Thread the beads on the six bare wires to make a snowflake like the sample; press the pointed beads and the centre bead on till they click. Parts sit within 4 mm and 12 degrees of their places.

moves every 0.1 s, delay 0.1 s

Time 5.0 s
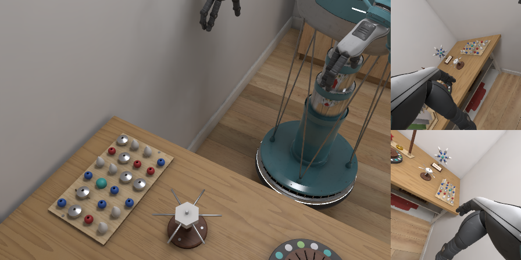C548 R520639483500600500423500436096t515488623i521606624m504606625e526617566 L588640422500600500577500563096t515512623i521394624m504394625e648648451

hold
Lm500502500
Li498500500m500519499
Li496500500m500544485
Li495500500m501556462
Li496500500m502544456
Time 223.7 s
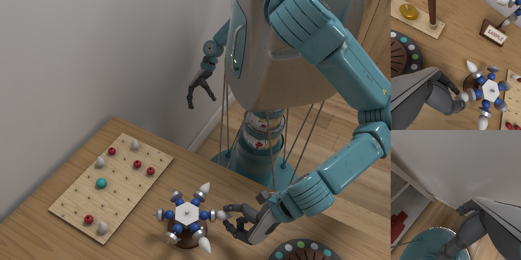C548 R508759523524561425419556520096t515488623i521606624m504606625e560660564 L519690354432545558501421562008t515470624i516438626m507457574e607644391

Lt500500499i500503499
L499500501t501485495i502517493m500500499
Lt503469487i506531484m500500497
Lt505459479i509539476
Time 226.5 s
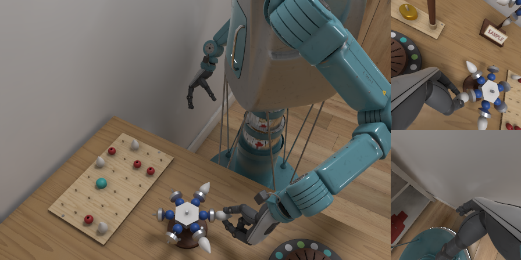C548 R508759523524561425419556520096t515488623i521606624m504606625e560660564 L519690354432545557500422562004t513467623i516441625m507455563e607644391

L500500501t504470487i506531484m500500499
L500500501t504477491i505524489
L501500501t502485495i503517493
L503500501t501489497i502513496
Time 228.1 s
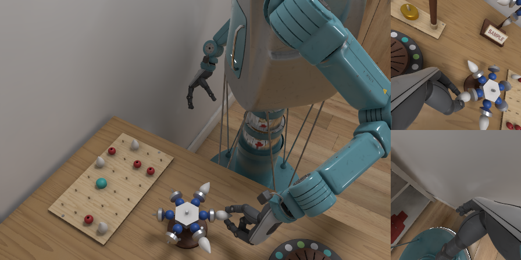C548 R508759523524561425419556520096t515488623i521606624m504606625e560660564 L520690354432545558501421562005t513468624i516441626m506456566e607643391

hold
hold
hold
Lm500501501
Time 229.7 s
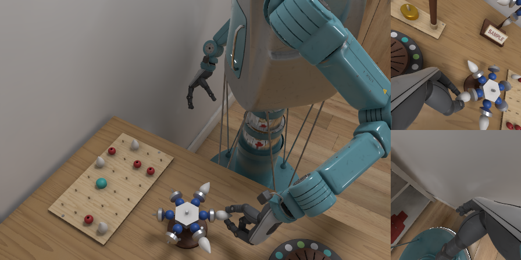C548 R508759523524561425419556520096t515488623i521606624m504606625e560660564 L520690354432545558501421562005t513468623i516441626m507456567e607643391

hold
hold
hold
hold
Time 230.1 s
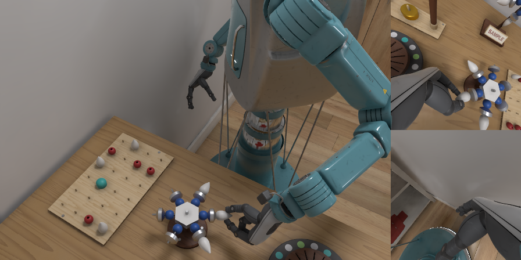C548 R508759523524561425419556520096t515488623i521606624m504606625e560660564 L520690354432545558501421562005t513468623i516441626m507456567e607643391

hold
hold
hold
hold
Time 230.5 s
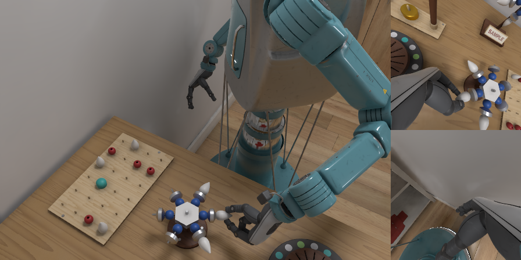C548 R508759523524561425419556520096t515488623i521606624m504606625e560660564 L520690354432545558501421562005t513468623i516441626m507456567e607643391

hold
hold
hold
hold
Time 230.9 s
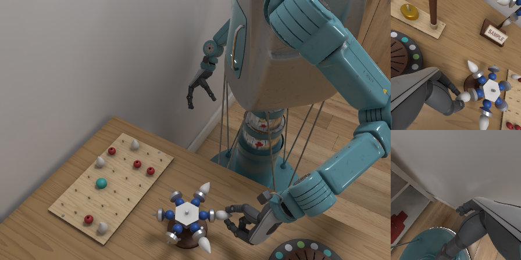C548 R508759523524561425419556520096t515488623i521606624m504606625e560660564 L520690354432545558501421562005t513468623i516441626m507456567e607643391

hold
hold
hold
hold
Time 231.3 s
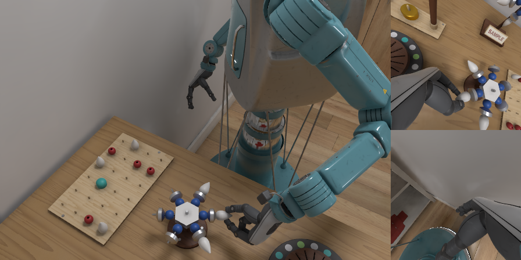C548 R508759523524561425419556520096t515488623i521606624m504606625e560660564 L520690354432545558501421562005t513468623i516441626m507456567e607643391

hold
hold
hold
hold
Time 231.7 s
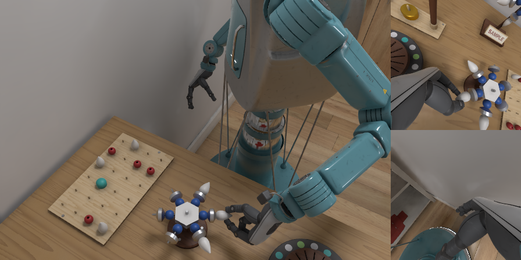C548 R508759523524561425419556520096t515488623i521606624m504606625e560660564 L520690354432545558501421562005t513468623i516441626m507456567e607643391

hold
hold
L501499500t500499500i500502499
Lt500501500i500499500
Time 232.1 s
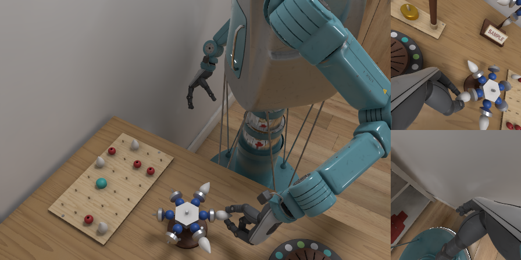C548 R508759523524561425419556520096t515488623i521606624m504606625e560660564 L520690354432545558501421562005t513468623i516441626m507456567e607643391

L501499499
Lt500502500i500498500
L502499499t500503500i500498500
L502498498t500504500i499497500
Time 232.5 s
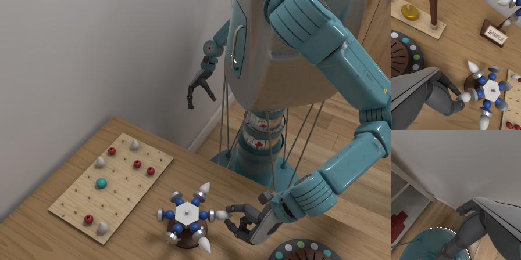C548 R508759523524561425419556520096t515488623i521606624m504606625e560660564 L521690353432545558501421562007t513470624i516439626m507456567e608643391

L504495496t501506501i499492500m500500502
L504490494498501500500
L495483496494503501500t502502501
L481478499490504501500t501501500m499500502
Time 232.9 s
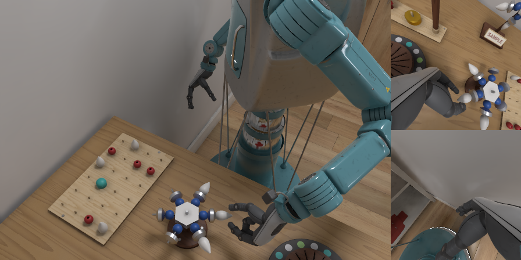C548 R508759523524561425419556520096t515488623i521606624m504606625e560660564 L522687352432546557502423564016t514475624i515432626m507456569e608642391

L466479501487505501500t501500500m499500502
L456482504484506501500
L451488505483507501500m500500502
L449493506483507501500i500501500m500500502
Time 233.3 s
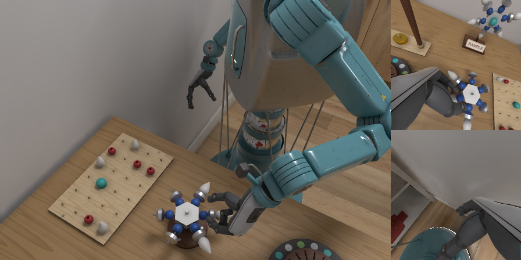C548 R508759523524561425419556520096t515488623i521606624m504606625e560660564 L504678353437558551510440579017t515475624i515430626m506457571e602645382

L449496507484506502500m500500502
L449498507484506502500m500500502
L449501507483507501500
L449504507483507501500
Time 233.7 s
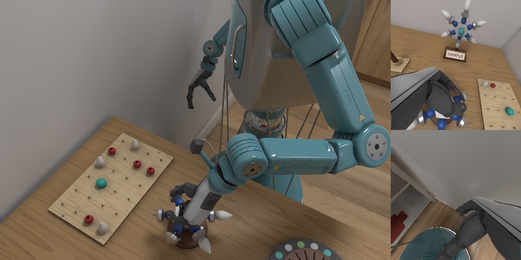C548 R508759523524561425419556520096t515488623i521606624m504606625e560660564 L482678356440568542520461590016t515475624i515431626m506457573e586653374

L450507507483506502500e459514490
L451510508483506502500
L453513508484506501500
L457516507485506501500
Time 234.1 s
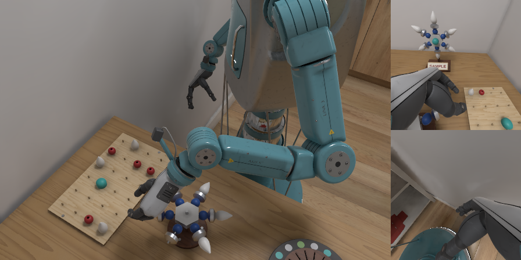C548 R508759523524561425419556520096t515488623i521606624m504606625e560660564 L461682359442576530529485594016t515475624i515431626m506457574e568659372

L467518505487505502500
L478519504489504501500
L489513503
hold
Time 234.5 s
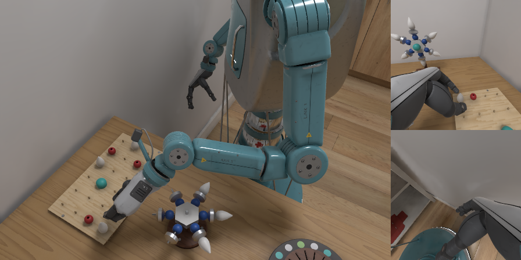C548 R508759523524561425419556520096t515488623i521606624m504606625e560660564 L450689361443579522535500594016t515475624i515431626m506457574e559662375

hold
hold
hold
hold
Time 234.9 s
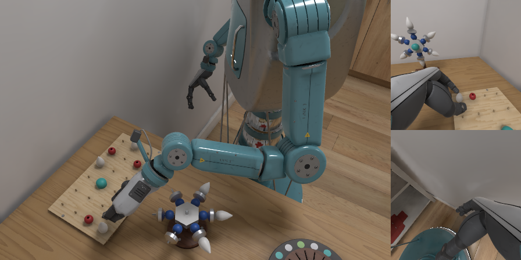C548 R508759523524561425419556520096t515488623i521606624m504606625e560660564 L450689361442579522535499594016t515475624i515431626m506457574e559662376

L497503492
L493507485
L490512484
L490517487e492498496
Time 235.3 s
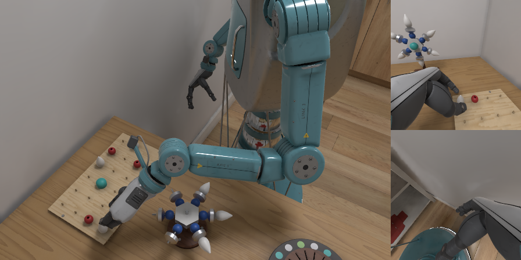C548 R508759523524561425419556520096t515488623i521606624m504606625e560660564 L447692356443579522535499594016t515475624i515431626m506457574e557662374

L492519492e493500499
L495519497e495502503
L496518501
L497513501
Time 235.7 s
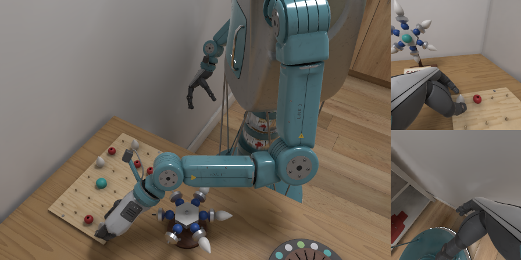C548 R508759523524561425419556520096t515488623i521606624m504606625e560660564 L445700354443579522535499594016t515475624i515431626m506457574e554662375

L499507500
hold
L500501500
hold
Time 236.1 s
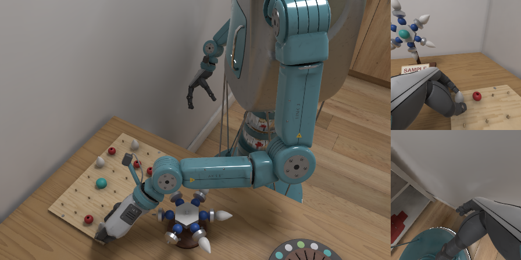C548 R508759523524561425419556520096t515488623i521606624m504606625e560660564 L444702354442579522535499594016t515475624i515431626m506457574e554662375

Lt500497500i500505500
Lt500495500i500507500
Lt500495500i500507500
Lt500495500i501507500
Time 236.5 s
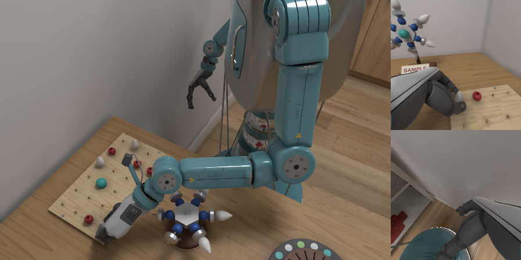C548 R508759523524561425419556520096t515488623i521606624m504606625e560660564 L444702354442579522535499594011t515472624i515436626m506457574e554662376

Lt500499500i500504499
Lt501496499i501507498
Lt501492497i502511496m500500497
Lt501489497i502512496
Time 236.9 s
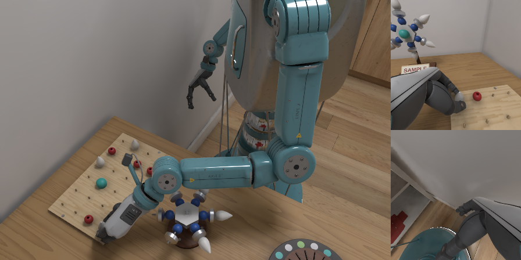C548 R508759523524561425419556520096t515488623i521606624m504606625e560660564 L444702354442579522535499594009t515471624i515438626m506457573e554662376

Lm500500497
L500498501i501510497m500500497
L500497501m500500497
L500494500t502490497m500500497
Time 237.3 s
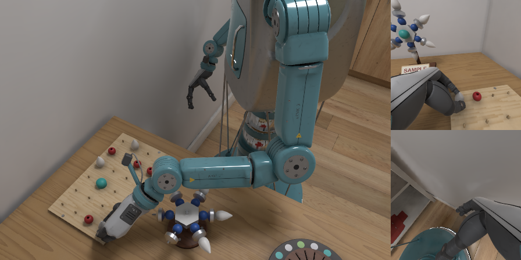C548 R508759523524561425419556520096t515488623i521606624m504606625e560660564 L444702354443579522535499594008t514471624i515439626m506456569e554662375

L500492500
L500489500498501499500m500500497
L501487500497501498500
L502485502495502495500
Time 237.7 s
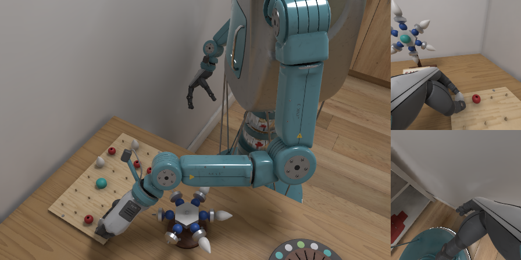C548 R508759523524561425419556520096t515488623i521606624m504606625e560660564 L445697355444580521536501593008t515471624i515439626m506456566e554662374

L504486504492503492500m500500497
L507486508489504489500
L510487510487504488500
L512489511486504487500m500499499
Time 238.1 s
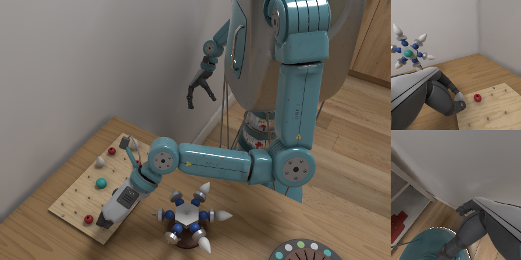C548 R508759523524561425419556520096t515488623i521606624m504606625e560660564 L447692356455588512540508591009t515471624i515439626m507456564e553661372

L513491512487505487500
L513492513487505487500
L514494513487505487500e494496494
L514495513487505487500
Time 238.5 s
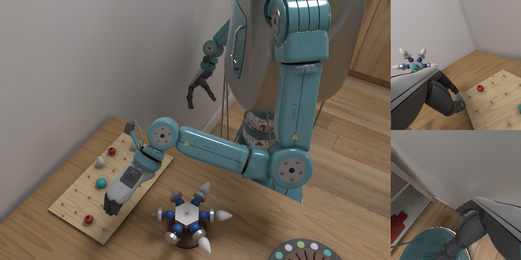C548 R508759523524561425419556520096t515488623i521606624m504606625e560660564 L455689362475596493550519585009t515471624i515439626m507455563e550659369

L514496513487504487500
L515497514487504487500
L515497514487505487500
L515498513487505487500
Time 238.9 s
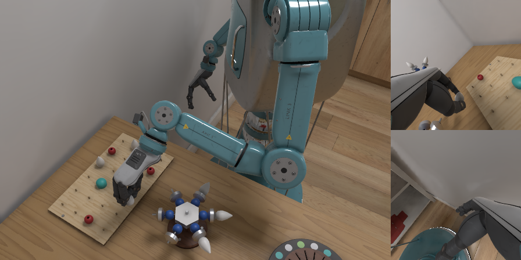C548 R508759523524561425419556520096t515488623i521606624m504606625e560660564 L462687367492596475560525576009t515471624i515439626m507455563e548659369

L515499513487504487500
L514500513487504487500
L515500513487505486500
L515501513487505486500e496506510
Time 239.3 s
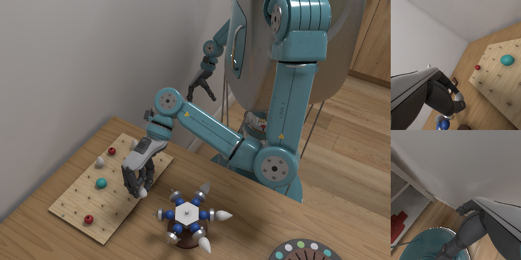C548 R508759523524561425419556520096t515488623i521606624m504606625e560660564 L469686371507590456570527567009t515471624i515439626m507455563e545659371

L516502513487504487500e502511519
L516503513487504487500e506513523
L516503512487504487500e508511523
L516505512487505487500e509510521
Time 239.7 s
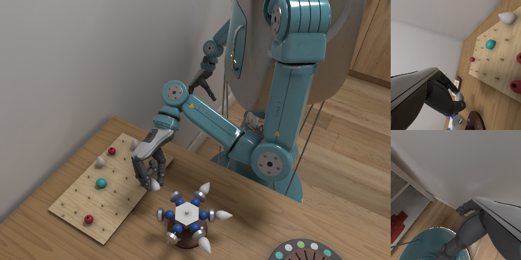C548 R508759523524561425419556520096t515488623i521606624m504606625e560660564 L476687376520576439579525557009t515471624i515439626m507455563e547664380

L515506511487504488500e509508518
L512508508489504490500e509507516
L509508504492503492500e509505514
L505505502495501495500e506503508
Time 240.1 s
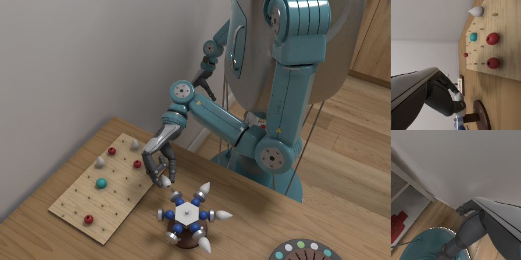C548 R508759523524561425419556520096t515488623i521606624m504606625e560660564 L481689379526563427585522549009t515471624i515439626m507455563e550667385

hold
L500500500500500500500
hold
hold
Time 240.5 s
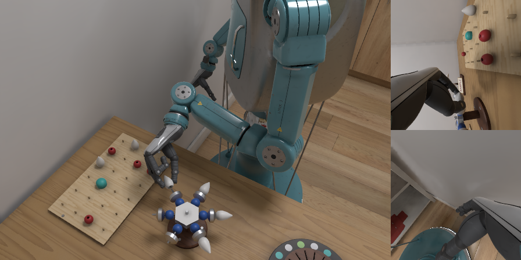C548 R508759523524561425419556520096t515488623i521606624m504606625e560660564 L482689379527560425586521547009t515471624i515439626m507455563e551667387

hold
L499500498501497500500
L499500496501495501500e499503510
L500499496501496501500e503503511
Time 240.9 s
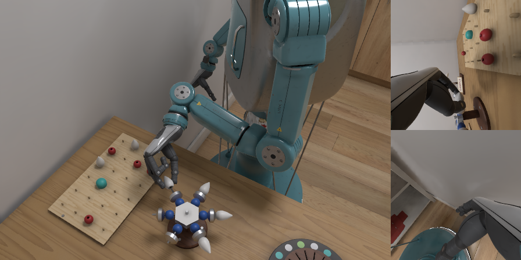C548 R508759523524561425419556520096t515488623i521606624m504606625e560660564 L482689378529561426583521551009t515471624i515439626m507455563e551668389

L502500496e505502508
L503500496e506501505
L502500496e506501505
L502500497e506501505
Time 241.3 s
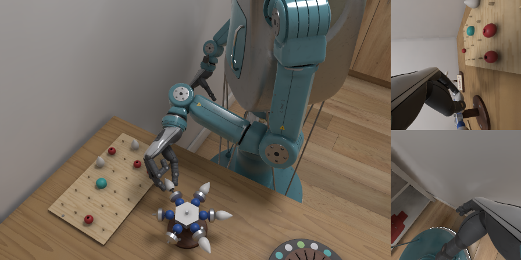C548 R508759523524561425419556520096t515488623i521606624m504606625e560660564 L483689377530562427583521552009t515471624i515439626m507455563e553669392

L502500496e506501505
L502500496e506501505
L502500497e505501505
Le503501503
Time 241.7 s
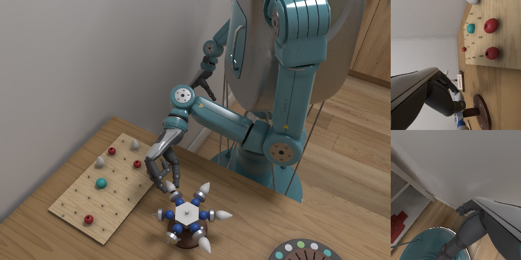C548 R508759523524561425419556520096t515488623i521606624m504606625e560660564 L484689375530562427583521552009t515471624i515439626m507455563e555669393

hold
hold
hold
L500500499t502492498i501507498
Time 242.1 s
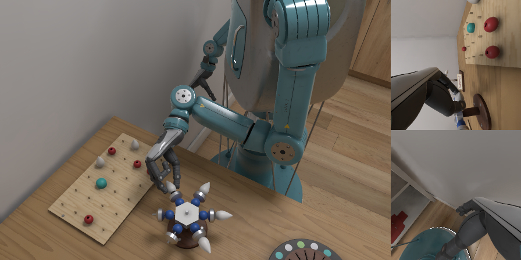C548 R508759523524561425419556520096t515488623i521606624m504606625e561660564 L484689375530561427583521552009t515471624i515439626m507455563e556669394

Lt500497499i500503499e501500503
Lt500501500i500499500
Lt500501500i500499500e502501505
Lt500502500i500498500
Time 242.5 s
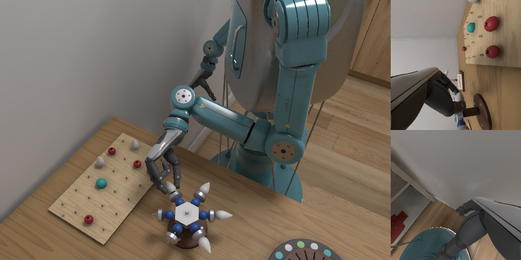C548 R508759523524561425419556520096t515488623i521606624m504606625e560660564 L484689375530561427583521552011t515473624i515437626m507455563e557669395

Lt500502500i500498500
Lt500503500i500497500
Lt500502500i500496500m500500502
Lt500500501m500501505
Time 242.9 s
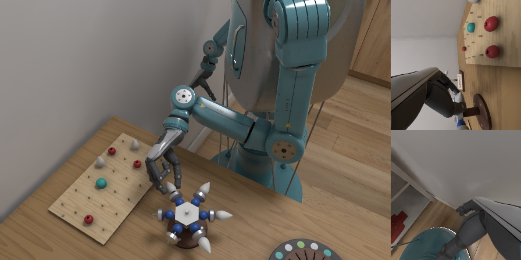C548 R508759523524561425419556520096t515488623i521606624m504606625e560660564 L484689375530561427583521552015t515475624i515435626m507455563e557669396

Lt500499500m500501504
Lm500501507
Lm500500504
Lm500499504
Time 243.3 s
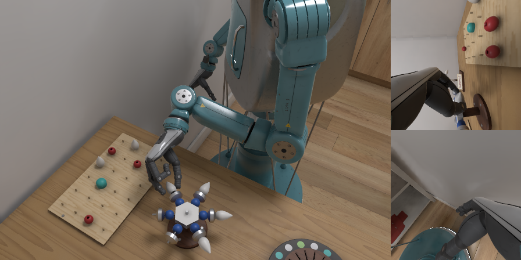C548 R508759523524561425419556520096t515488623i521606624m504606625e560660564 L484689375530561427583521552015t515474624i515432626m507457569e557669395

L500500501m500500502
L499500502m500500502
L498500504m500500502
L498500505m499500502
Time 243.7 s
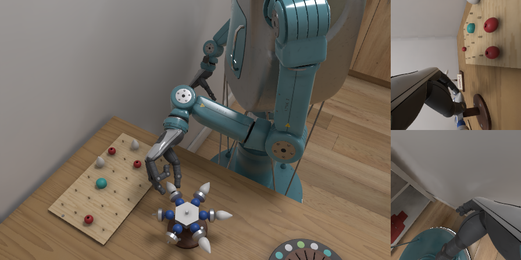C548 R508759523524561425419556520096t515488623i521606624m504606625e560660564 L484689376530561427583521552015t515474624i515432626m507457572e557670396

hold
hold
Lm500500501
hold
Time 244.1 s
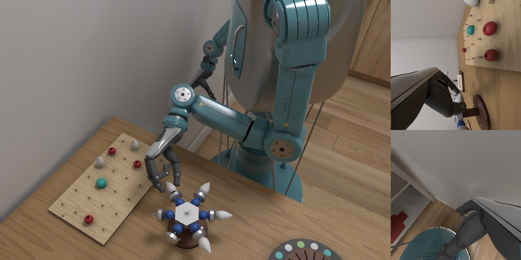C548 R508759523524561425419556520096t515488623i521606624m504606625e560660564 L483689376530561427583521552015t515474624i515432626m506457574e556670397

hold
Lt500498500i500504499
L501500499t500496500i500506499
Li500505500
